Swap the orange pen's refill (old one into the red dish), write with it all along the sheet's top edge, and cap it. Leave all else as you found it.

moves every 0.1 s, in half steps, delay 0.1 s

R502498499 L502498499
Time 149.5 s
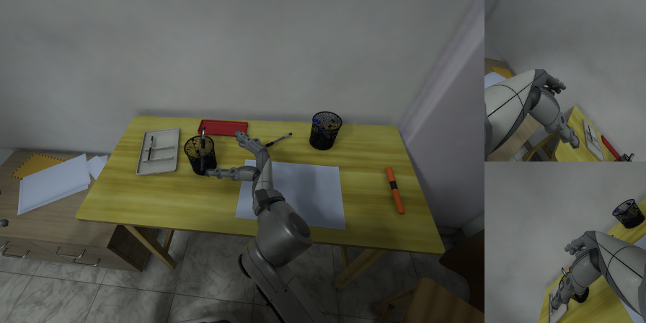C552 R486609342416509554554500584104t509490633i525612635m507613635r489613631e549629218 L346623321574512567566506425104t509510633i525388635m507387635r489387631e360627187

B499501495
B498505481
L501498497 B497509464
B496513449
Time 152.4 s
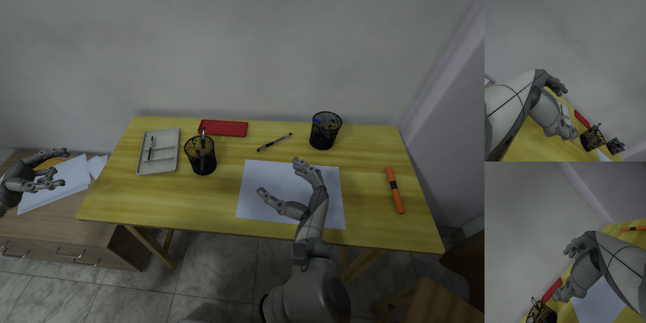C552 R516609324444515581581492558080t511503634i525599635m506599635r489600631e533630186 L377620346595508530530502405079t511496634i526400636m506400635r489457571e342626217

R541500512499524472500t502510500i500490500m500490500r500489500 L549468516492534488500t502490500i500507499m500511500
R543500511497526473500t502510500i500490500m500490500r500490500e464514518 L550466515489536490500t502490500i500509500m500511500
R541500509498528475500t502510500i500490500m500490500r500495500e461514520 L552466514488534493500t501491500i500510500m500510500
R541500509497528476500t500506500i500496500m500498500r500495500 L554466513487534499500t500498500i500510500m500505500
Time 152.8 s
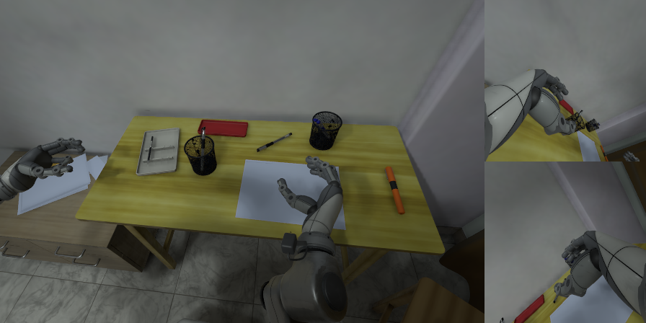C552 R526610327463525590587475543055t513515634i525586635m506586635r489587631e526633189 L388613349600501506506493400056t513484634i526408636m506414635r489457571e336624231

R544500510495530477500t500498500i500499500m500499500r500499500 L554464513487534501500t500498500i500505500m500503500
R545500511493530478500t500499500i500498500m500498500r500497500e492510531 L556462514484532505500t500498500i500505500
R547500510491530479500t500502500i500498500m500499500r500497500e510506534 L558464513484530508500t500495499m500503499
R549502509491530482500t502520497i499490499m500495499e512506537 L560462512483530511500t500501500i500501500m501500500
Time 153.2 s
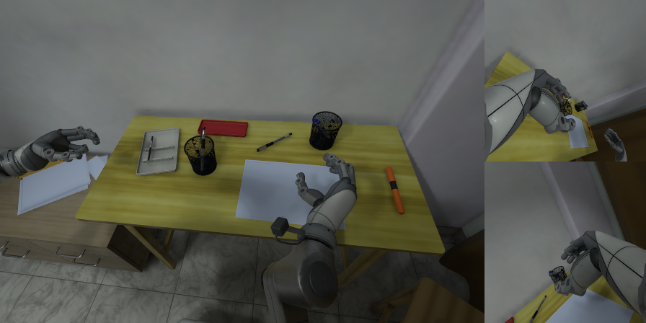C552 R536610330489534593589461525049t513517634i525582635m506583635r489584631e520636195 L400606351598501481482482403046t514480634i526417636m506419635r489457571e330619247

R549502509490532485500t500501500i500499500m500499500r500499500e511506543 L559460510482528516500t500501500i500501500
R550500511487532487500t500497500m500499500e515504550 L559460510482524521500t500501501
R550500511485532488500e505506556 L559460510483520525500t500499500
R551502510482532490500e507504559 L559460510482516528500
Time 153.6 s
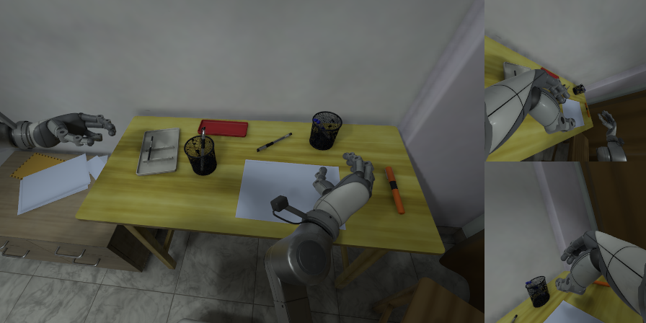C552 R548611332514542590588452508043t514521634i525580635m506581635r489582631e523637203 L412599352592509462466466412045t514480634i525418636m507419635r489457571e326610266

R551502510480532494500e519500564 L556460509483510530500
R553502509479532497500e517498567 L556460509485506531500
R553504509478530500500e501500571 L555460508488502534500
R554504510476530503500e491500575 L553460509489498535500
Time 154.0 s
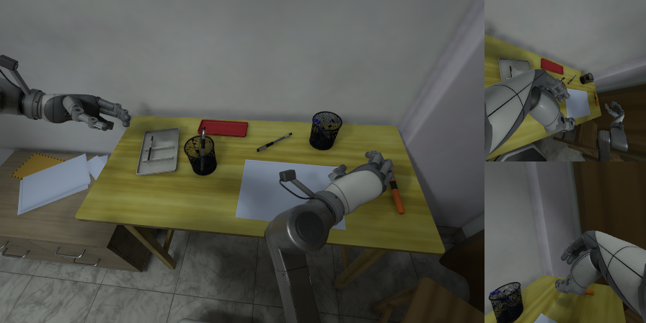C552 R560613334536553577586449495044t514520634i525581635m506581635r489582631e526637216 L424591355585523453470448420044t514479634i525419636m507419635r489457571e325598285

R553504509474528507500e480498580 L550462508491492534500
R551506510473524510500e478494581 L549464509493488533500
R551506510473522513500e491488579 L544464510494486532500
R551506510472520516500 L543462508496482531500
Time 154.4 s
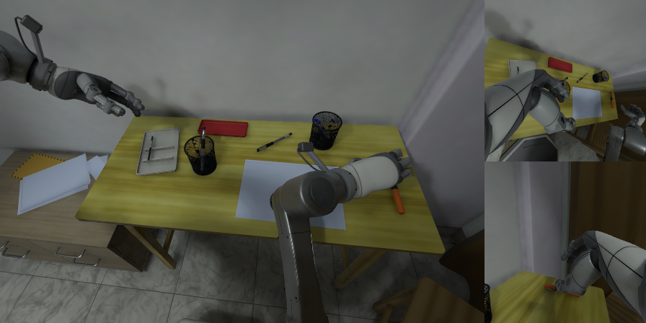C552 R572615336545568557587452488044t514520634i525581635m506581635r489582631e523636232 L434585357580541456489438423044t514479634i525419636m507419635r489457571e330586301

R551506510472516520500 L542464506500478529500
R549508509474514522500 L540466507501476528500
R546506509472510523500 L538466507503474527500
R544506510472506523500 L536466508503472524500
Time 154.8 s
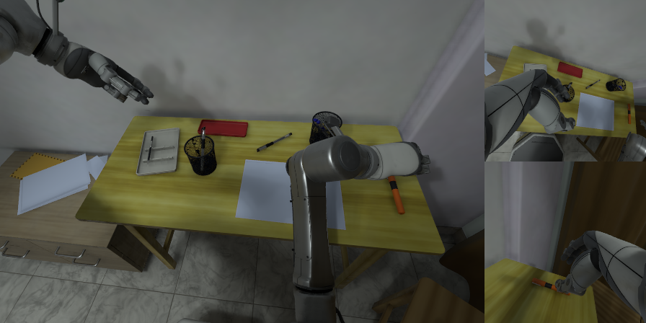C552 R582618337539584537592463486044t514520634i525581635m506581635r489582631e525632247 L443578360575558469516438424044t514479634i525419636m507419635r489457571e338575314

R543506511473504525500 L530468507506472520500
R543508511474502526500 L527470504506476517500
R540508510475498528500 L520478501505482511500
R538506511475496528500 L513486501503488508500
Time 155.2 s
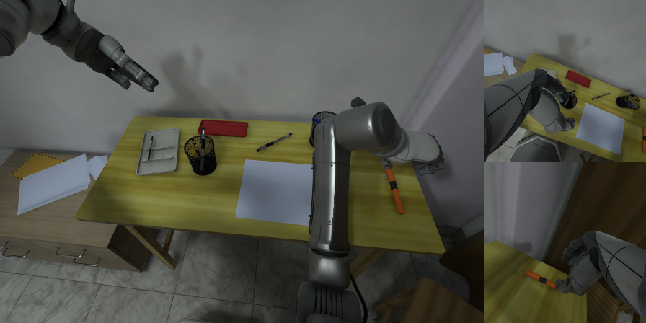C552 R591620339522596518597479490044t514520634i525581635m506581635r489582631e530625261 L449572363571569485539444427044t514479634i525419636m507419635r489457571e348566323

R533504510478494526500e539460546 L506492498
R529504508482494524500 L502496499501498502500
R521502503486494516500
R514500503492496510500 L498498497
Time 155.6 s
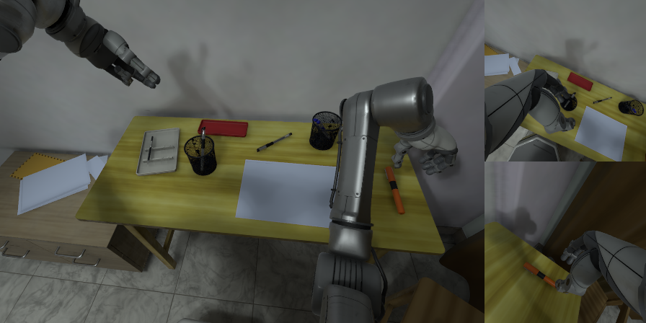C552 R597622341503600503600497496044t514520634i525581635m506581635r489582631e537617271 L450571363569571489544446428044t514479634i525419636m507419635r489457571e351564326

R506500501496498505500
hold
hold
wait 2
R500496496
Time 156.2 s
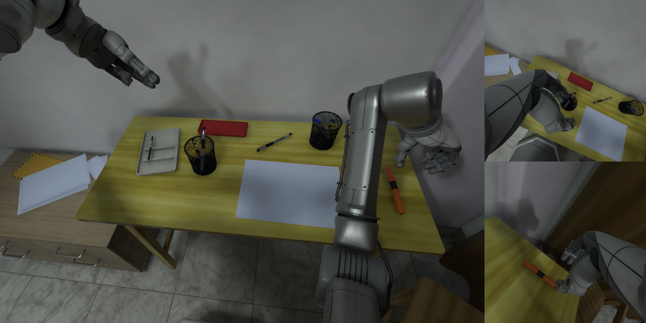C552 R598623342500600500600500498044t514520634i525581635m506581635r489582631e539615273 L450571363570571489543446428044t514479634i525419636m507419635r489457571e351564326

L500498496
hold
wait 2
R499500498 L499500498
R499510498e501510502 L499510498e503518501
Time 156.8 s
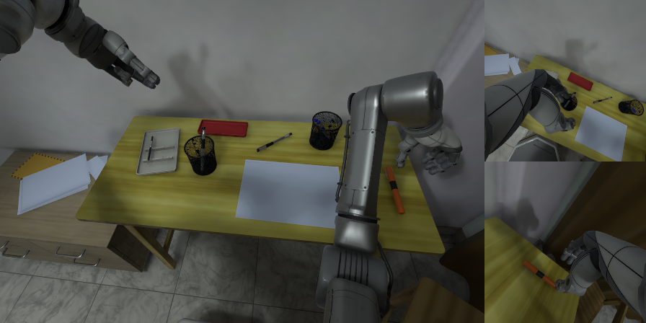C552 R598622341500600500600500498044t514520634i525581635m506581635r489582631e539615273 L450571363570571489543446428044t514479634i525419636m507419635r489457571e351564326

R499528498e501528502 L498528497e503534501
R499542498e499540503 L499542498e502546499
R499546498e498542501 L499548498e502548499
R499544498e498540501 L499544498e500546500
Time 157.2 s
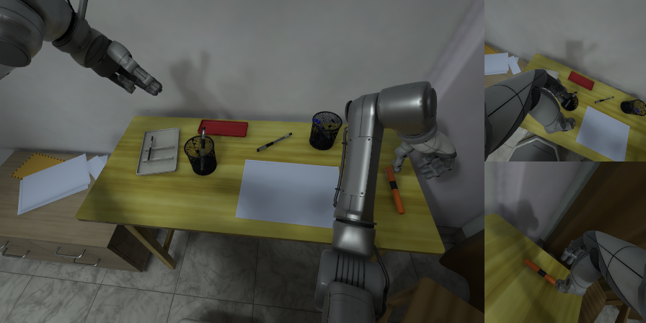C552 R598628341500600500600500498044t514520634i525581635m506581635r489582631e539620273 L450577363570571489543446428044t514479634i525419636m507419635r489457571e351570326

R499534498e500538504 L498534497e501538502
R499516498e503524508 L499516498e502524503
hold
hold
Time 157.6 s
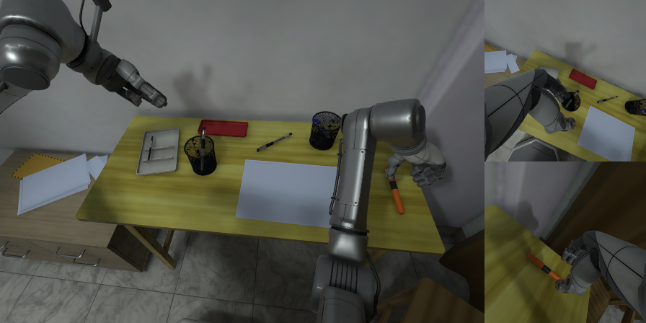C552 R598636341500600500600500498044t514520634i525581635m506581635r489582631e539628273 L450585363570571489543446428044t514479634i525419636m507419635r489457571e351577326

hold
hold
R503508498r500499500
R509518496r500497500
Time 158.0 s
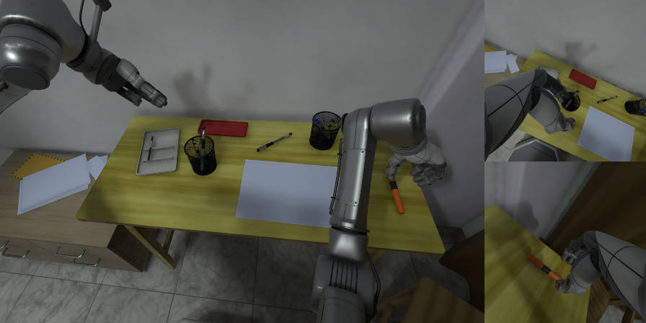C552 R598636341500600500600500498044t514520634i525581635m506581635r489582631e539628273 L450585363570571489543446428044t514479634i525419636m507419635r489457571e351577326

R517532494500498500500t500509499i500495499m500498499
R521546491t500501500i500499500m500499500r500499500
R521554491t500502500i500499500
R517554494502498499500t501513498i499492499m500495500
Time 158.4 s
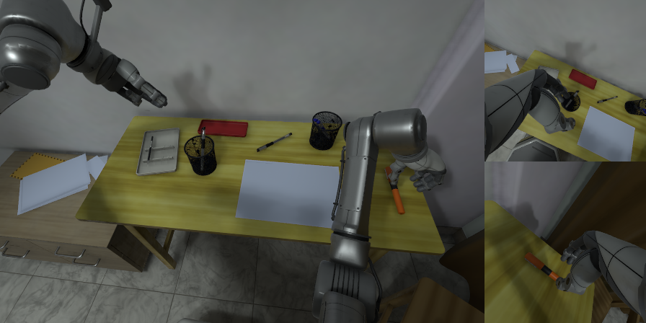C552 R602643340500600500600500499038t514525633i525578635m506580635r489579631e540630270 L450585363570571489543446428044t514479634i525419636m507419635r489457571e351577326

R508544497502498499500t500499500i500500501m500499500
R501536497t499496501i500502501
R499524498
R499512498
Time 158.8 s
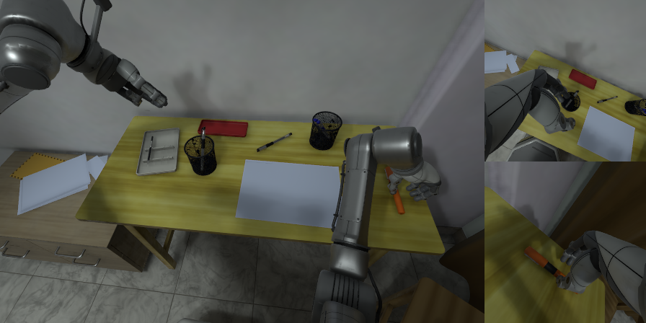C552 R604653340500600500600500500036t515526633i524577636m506578635r489579631e539633267 L450585363570571489543446428044t514479634i525419636m507419635r489457571e351577326

R499502498
hold
R499498498
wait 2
R499502498
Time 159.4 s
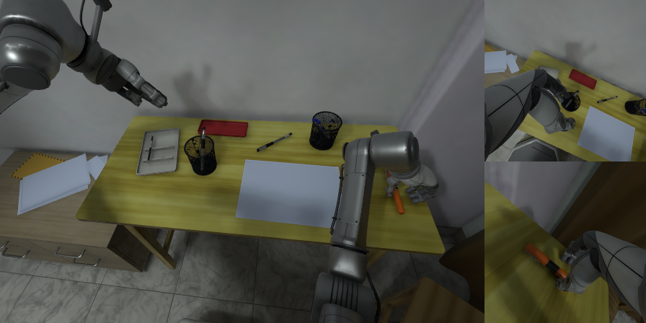C552 R604655340500600500600500500039t514523634i524578636m506579635r489579631e539633266 L450585363570571489543446428044t514479634i525419636m507419635r489457571e351577326

R499506498
R499510498
R499498498
hold
Ri501500499
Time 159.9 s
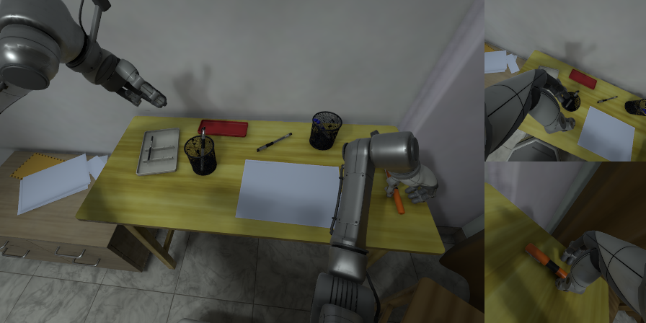C552 R604655340500600500600500500040t514523634i524578636m506579635r489579631e539633266 L450585363570571489543446428044t514479634i525419636m507419635r489457571e351577326

hold
hold
hold
R499496498
R497492499i499500501
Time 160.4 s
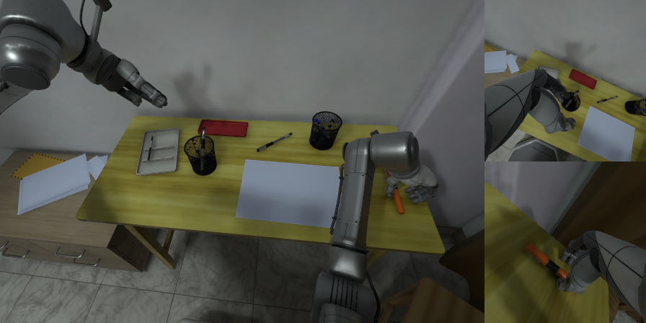C552 R604655340500600500600500500040t514523634i525578635m506579635r489579631e539633266 L450585363570571489543446428044t514479634i525419636m507419635r489457571e351577326

R493494500
R489498502
R491502501
R497504499
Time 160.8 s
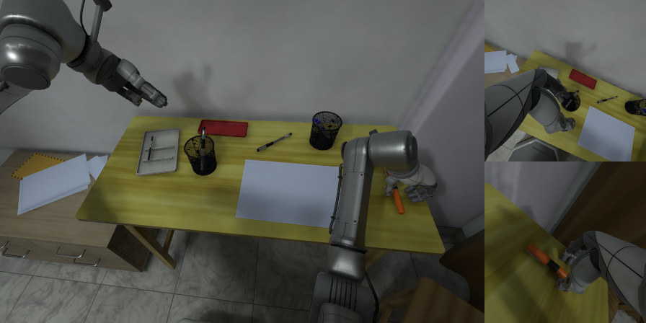C552 R603655340500600500600500500040t514523634i524578636m506579635r489579631e538633266 L450585363570571489543446428044t514479634i525419636m507419635r489457571e351577326

R499504498
hold
Ri501501500
hold
Rt500502500i500497500m500499501r500498500
R500504500t501505500i500494500m500496500r500495500
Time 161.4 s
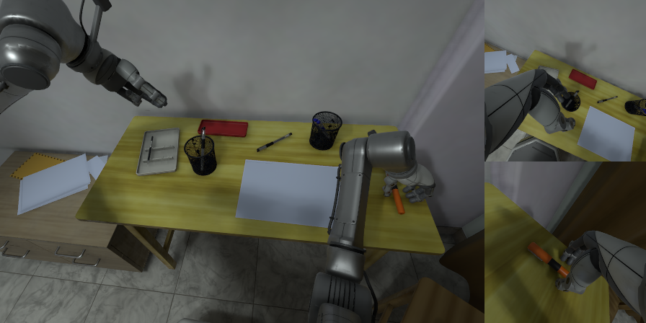C552 R603655340500600500600500500040t514523634i525578636m506579635r489579631e538633266 L450585363570571489543446428044t514479634i525419636m507419635r489457571e351577326

R500506500m500495500r500495500
Rt501505500i500493500m500495500r500495500
Rt501506500i500494500m500495500r500495500
R499506498498500501500i500493500m500495500r500495500
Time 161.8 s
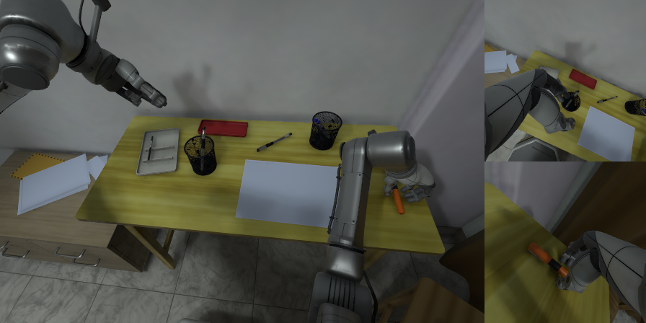C552 R603655340500600500600500500031t514526634i525572636m506573635r489573631e538633267 L450585363570571489543446428044t514479634i525419636m507419635r489457571e351577326

Rt501506500i500492499m500495500r500495500
Rt501505500i500491499m500495500r500495500
Rt501505500i499492499m500495500r500495500
Rt501505500i500494500m500495500r500495500
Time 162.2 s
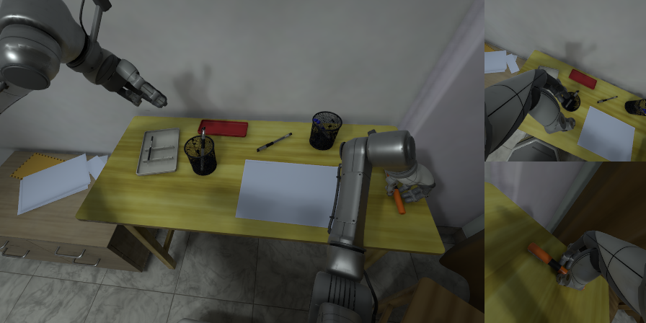C552 R603655340500600500600500500017t515532634i525564636m506567635r489567631e538633267 L450585363570571489543446428044t514479634i525419636m507419635r489457571e351577326

Rt500500499i500500499m500495500r500495500
Rt500500499i500500499m500495500r500495500
Rm500495500r500495500
Rt501508498i499496499m500498499r500496500
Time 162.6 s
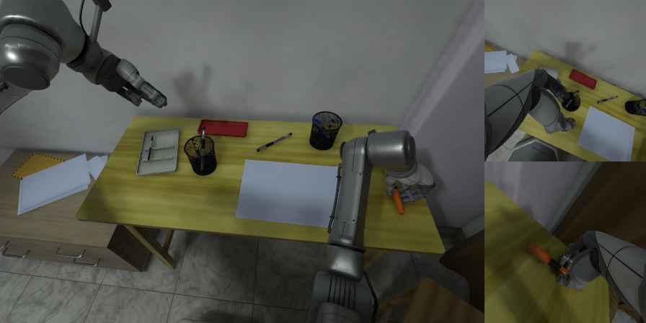C552 R603655340500600500600500500015t515532634i525564635m506561636r489560632e538633267 L450585363570571489543446428044t514479634i525419636m507419635r489457571e351577326

Rt503526492i498487496m500495497
Rt505540482i497479491m499490494
Rt505543479i496477489m499488494r500493497
Rt505542479i495476489m499487494r500491496
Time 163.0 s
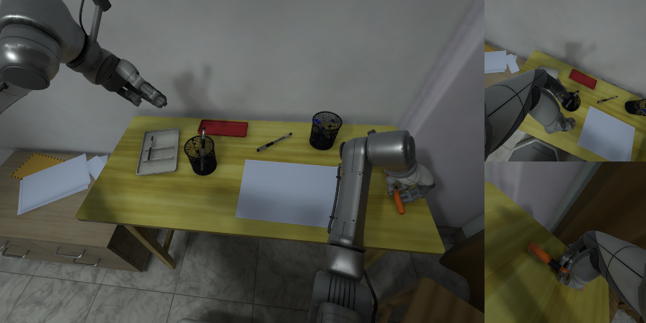C552 R603655340500600500600500500010t516535634i527562635m506561635r489559632e538633267 L450585363570571489543446428044t514479634i525419636m507419635r489457571e351577326

Rt505541479i493477489
Rt505542479m500488494r500493497
Rt505542478
Rt505542478
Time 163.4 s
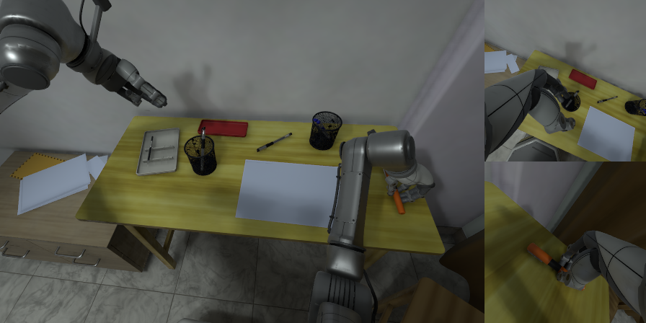C552 R603655341500600500600500500010t516534634i525561635m506560635r489557631e538633267 L450585363570571489543446428044t514479634i525419636m507419635r489457571e351577326

Rt505542478
Rt509541479r500508500
Rr500508499
Rr501508499
Rr500509500
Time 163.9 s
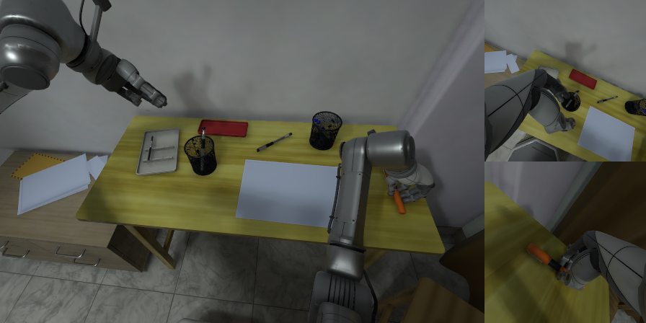C552 R603655340500600500600500500009t516535634i525561635m506560635r489564630e538633267 L450585363570571489543446428044t514479634i525419636m507419635r489457571e351577326

Rr500504501
hold
Rr500498501
hold
hold
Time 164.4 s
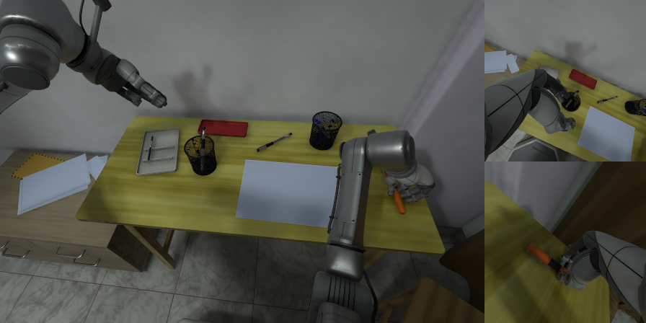C552 R603655340500600500600500500009t516535634i525561635m506560635r489568632e538633267 L450585363570571489543446428044t514479634i525419636m507419635r489457571e351577326

hold
R499498498
R499488498
R502472499
R501454497
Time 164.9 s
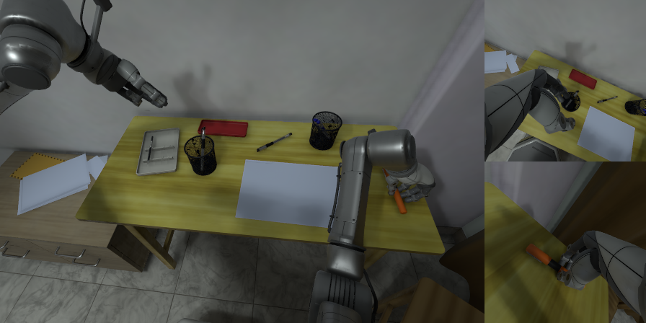C552 R603654341500600500600500500009t516535633i525561635m506561635r489568632e538633267 L450585363570571489543446428044t514479634i525419636m507419635r489457571e351577326

R499442498
R496436498
R486438500504496500500
R472446501509492499500
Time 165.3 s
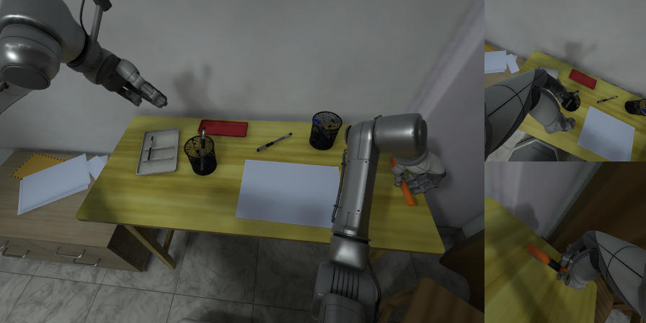C552 R602642341500600500600500500009t516535633i525561635m506561635r489568632e539630270 L450585363570571489543446428044t514479634i525419636m507419635r489457571e351577326

R449458502514486500500
R427468504521482499500e465528479
R412478507525478498500
R404482507527474497500
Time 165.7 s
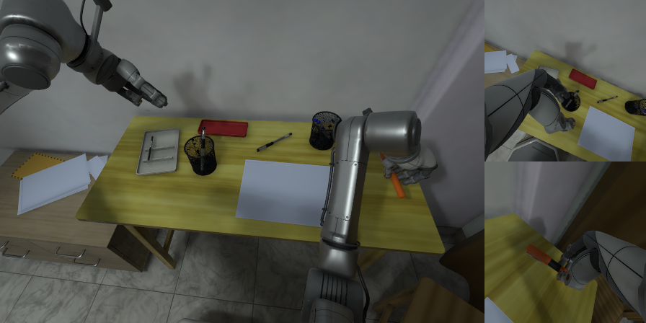C552 R590634342500599513599498511009t516535633i525561635m506561635r489568632e535633268 L450585363570571489543446428044t514479634i525419636m507419635r489457571e351577326

R403484508529474498500e460536452
R403484508529474498500e495532437
R403484508529474498500e523526428
R402486506528474499500e519522433
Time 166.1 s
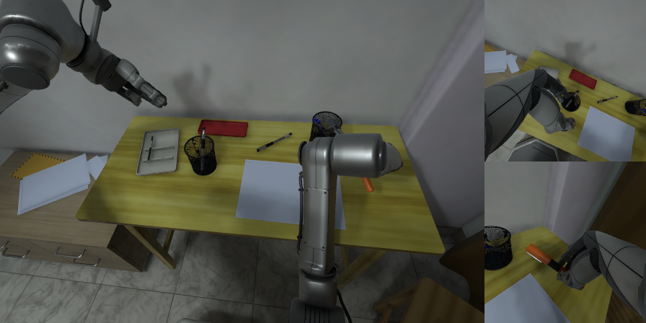C552 R569630345499594533595491529009t516535633i525561635m506561635r489568632e528641258 L450585363570571489543446428044t514479634i525419636m507419635r489457571e351577326

R403488508529472500500e498520444
R403486508529472500500e503516446
R401486509531472499500e500516448
R403488508531472499500e484516453
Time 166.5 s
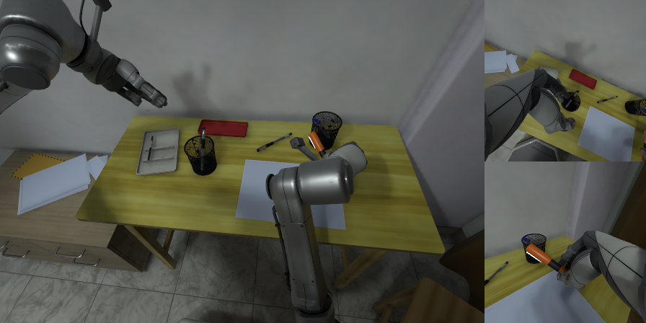C552 R548627348492585551588482544009t516535633i525561635m506561635r489568632e529646245 L450585363570571489543446428044t514479634i525419636m507419635r489457571e351577326

R404488510531474499500e479514456
R404486510529474498500e497508459 L501498497
R404488510529472498500e509504463 L509504496
R404488510531472499500e498506468 L523510495
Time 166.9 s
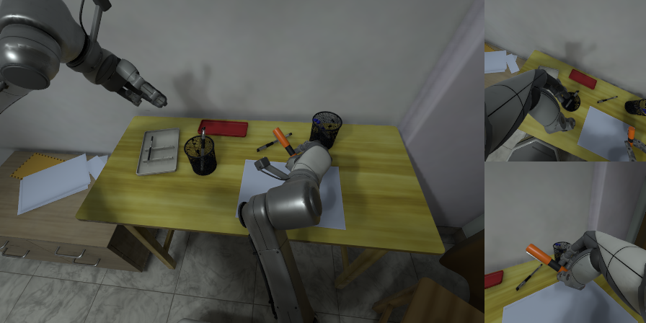C552 R526624351482573566578469555009t516535633i525561635m506561635r489568632e527649235 L450585363570571489543446428044t514479634i525419636m507419635r489457571e351577326

R405488511531472499500e483508473 L544522491
R405488511529472498500e481506479 L562530489
R414490510526476500500e504500488 L571536488
R427492509523478499500e511498495 L568534487
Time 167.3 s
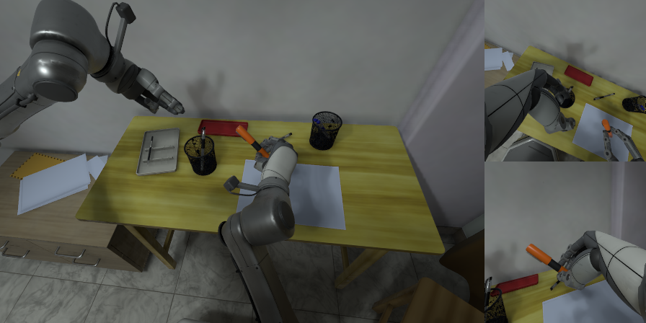C552 R506620353470558575566455561009t516535633i525561635m506561635r489568632e524650229 L460590361570571489543446428044t514479634i525419636m507419635r489457571e358580328

R448496505516484499500e503500498 L550526489
R466498503510490501500 L531516492
R484498501506494501500 L514506496
hold
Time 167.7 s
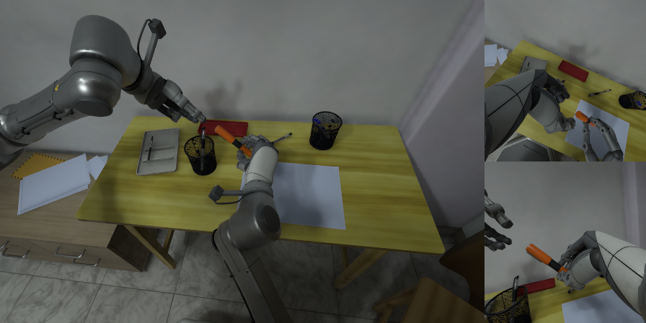C552 R495619355462550578560449562009t516535633i525561635m506561635r489568632e524650228 L470596360569571489543446428044t514479634i525419636m507419635r489457571e367584329

hold
hold
R499498498
L498498497502502499500t500499500i500503500m499502500
L498498497515516497500t501496500i500506500m499505500
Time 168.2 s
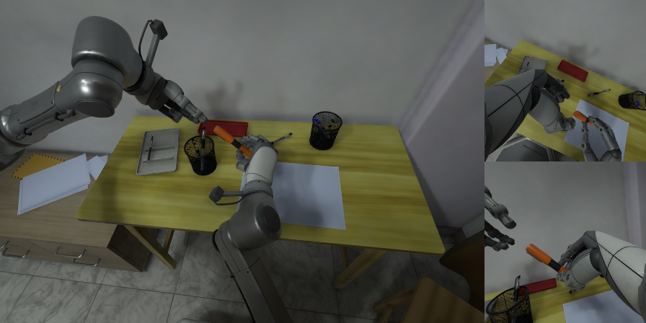C552 R495619355462550577559449562009t516535633i525561635m506561635r489568632e524650228 L470596360570571489543446428044t514479634i525419636m507419635r489457571e368584329

L499498498532532494500m500505500
L499498498551552491500t500499500i500501500m500501500
L499498498566566488500t501491499i500505499m500504499r500499499
L498500497572574487500t500500501i500501500m500501500r500499500e421532455
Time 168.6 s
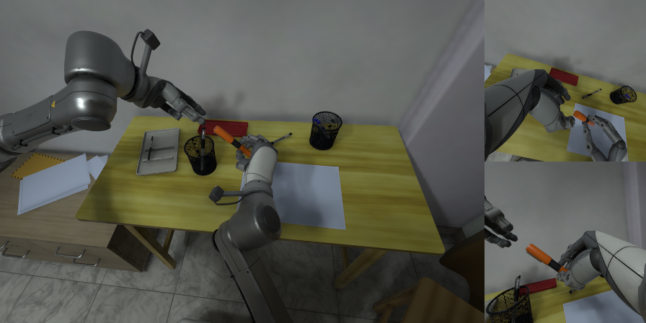C552 R495619355462550577559449562009t516535633i525561635m506561635r489568632e524650228 L470596360570571488523463410036t514476634i525424636m507423635r489457571e361587327

L498498497574574486500t500499500i500501500m500501500
L498498497574574486500t500502500i500498500
L499500498574576486500e438488471
L501500497574576486500
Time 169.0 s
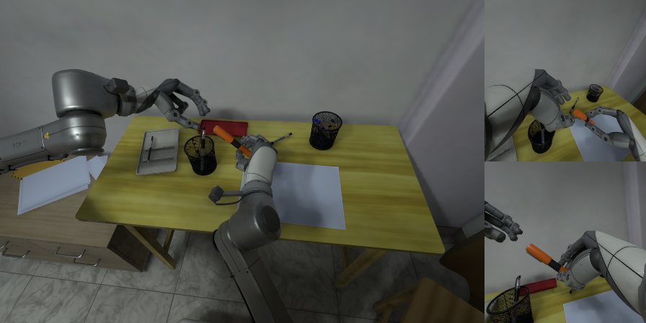C552 R495619355462550577559449562009t516535633i525561635m506561635r489568632e525650228 L470596359569572488469515406032t515474634i526425635m507425635r489456571e346592318

L501498497571574485500
L500498500562564486500
L497494507553550487500e516324544
L494492506548546490500e539358539
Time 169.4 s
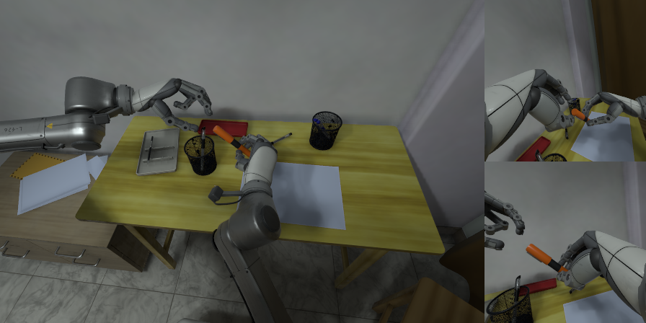C552 R495619355462550578559449562009t516535633i525561635m506561635r489568632e524650228 L471596359569571488433557453033t515474634i526425635m507425635r489456571e338571320

L496494500554556491500
L496498498566568491500
L499500498572574490500
L501500497573576491500
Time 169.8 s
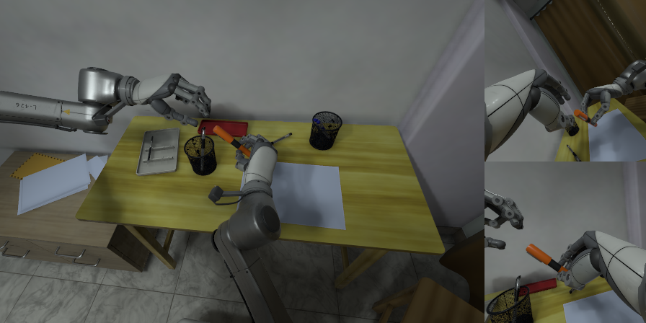C552 R495619355462550578559449562009t516535633i525561635m506561635r489568632e524650228 L470595360571570490431571510033t515474634i526425635m507425635r489456571e348548328

L501500497561564494500
L502498499544548495500
L503498498525530498500
L508502497
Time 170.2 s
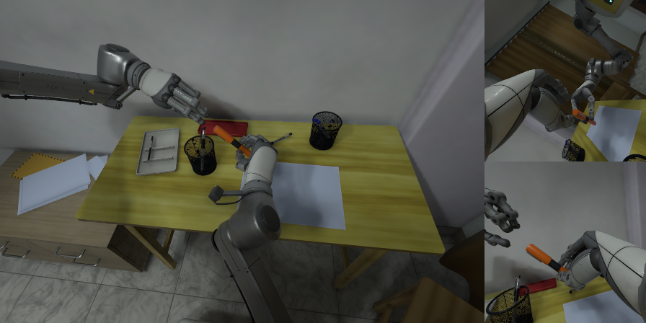C552 R495619355462550577559449562009t516535633i525561635m506561635r489568632e524650228 L470596360570570489453557567033t515474634i526425635m507425635r489456571e362545333

L514508496
L518512495
L523514495499502503500
L525516494
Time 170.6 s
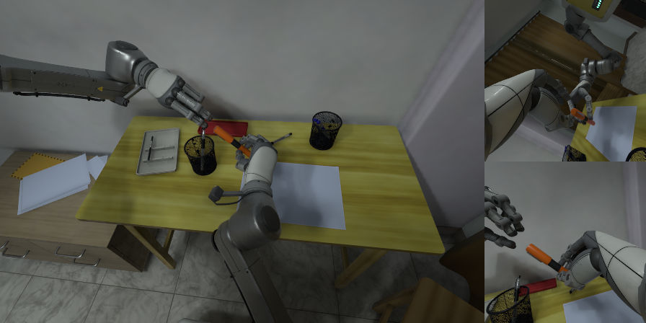C552 R495619355462550577559449562009t516535633i525561635m506561635r489568632e524650228 L472598359570571488457554572033t515474634i526425635m507425635r489456571e367546334

L523518495e525508505
L520520494
L519518493
L519518493
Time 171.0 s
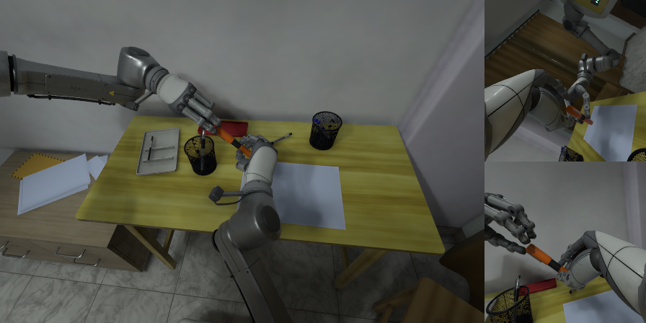C552 R495619355462550578559449562009t516535633i525561635m506561635r489568632e524650228 L477602359568572487457554572033t515474634i526425635m507425635r489456571e372548335

L516514495
L509508496
L505502497
hold
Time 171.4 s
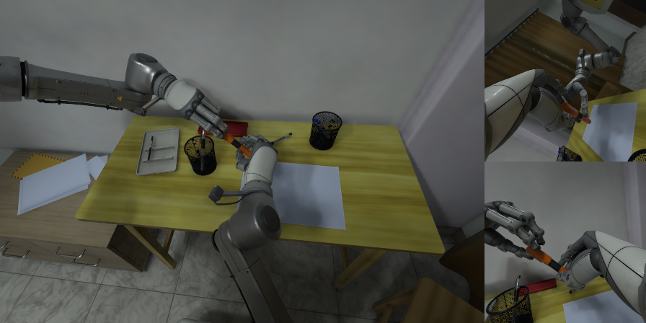C552 R495619355462550577559449562009t516535633i525561635m506561635r489568632e524650228 L480606358569572487457554572033t515474634i526425635m507425635r489456571e374551336

hold
L499498498
L497498499t501497500i500504500m500504500
L497498499499500503500t501496500
Li500504500m500505500
L501498497500500500500t500497500i500504500m500505500
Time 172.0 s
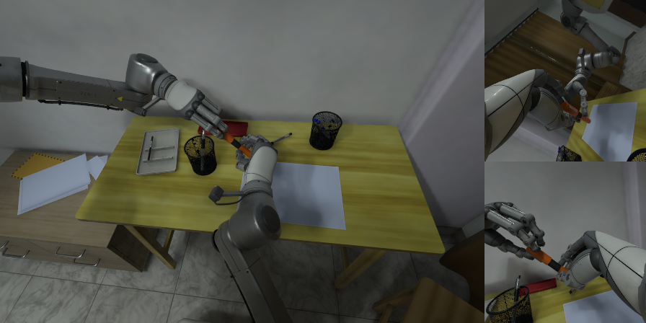C552 R495619355462550577559449562009t516535633i525561635m506561635r489568632e524650228 L480606358568572487456554572028t515472634i526428635m507428635r489456571e374551336

Lt500497500i500504500m500505500
Li500505500m500505500
Lt500497500i500505500m500505500
Lt500497500i500505500m500505500
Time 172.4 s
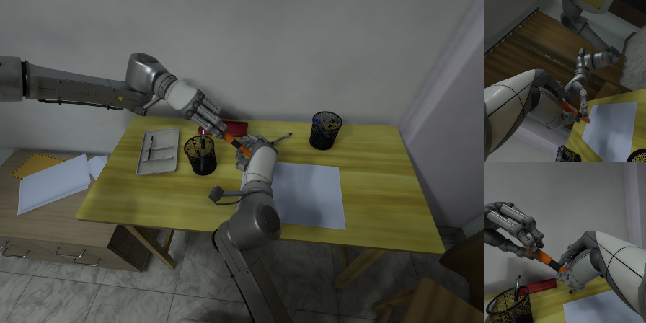C552 R495619355462550577559449562009t516535633i525561635m506561635r489568632e524650228 L480606358568572487456554572019t516468634i526433635m507434635r489456571e375551336

Lt500497500i500505500m500505500
Lt500501500i500505500m501500500
Lt500499500i500501500m500501500
Lt501488497i499504498m499506497r500500499
